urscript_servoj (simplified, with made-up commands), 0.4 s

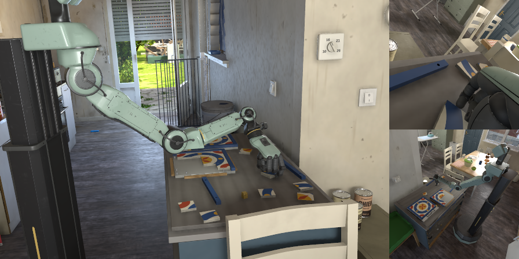R joints -28 43 61 -37 -95 74, 740 214 20, 1 -1 -100, 61 -79 1, 34, tips 21 20 134, 21 92 135, 8 53 89, -14 48 79. Torso joints 621. Base. Camera 560 -1166 617, -9 96 -27, 100 8 -5
servoj([-0.4865, 0.7438, 1.0703, -0.6481, -1.6613, 1.2886])
rq_move(181)
set_thumb([0.021, 0.020, 0.134])
set_index([0.021, 0.092, 0.135])
set_middle([0.008, 0.053, 0.089])
set_ring([-0.014, 0.048, 0.079])
set_torso([0.621])
set_base([0.000, 0.000, 0.0000])

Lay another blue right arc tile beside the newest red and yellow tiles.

servoj([-0.4862, 0.7431, 1.0490, -0.6475, -1.6432, 1.3018])
rq_move(219)
set_thumb([0.021, 0.024, 0.133])
set_index([0.021, 0.086, 0.133])
set_middle([0.008, 0.053, 0.085])
set_ring([-0.014, 0.048, 0.076])
set_base([0.000, 0.000, -0.0001])
